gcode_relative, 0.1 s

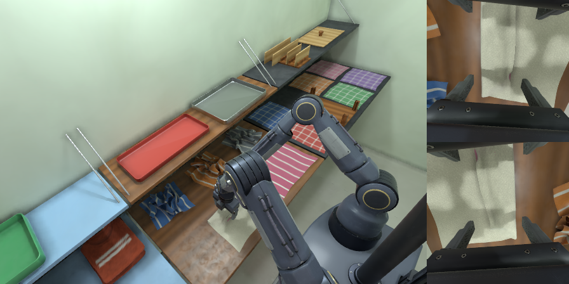R 501 -53 62, 14 0 -99, 99 0 14, 91. L 501 65 63, 14 0 -99, -99 0 -14, 91. Base. Camera 80 439 1013, 55 -47 -69, -71 -69 -10

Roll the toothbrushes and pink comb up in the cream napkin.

T1 G91 G1 X2.9 Y0.2 Z-0.1 A-0.1 B2.5 C0.0 S94.8
T2 G91 G1 X2.8 Y-0.6 Z-0.2 A0.0 B2.6 C0.0 S94.7
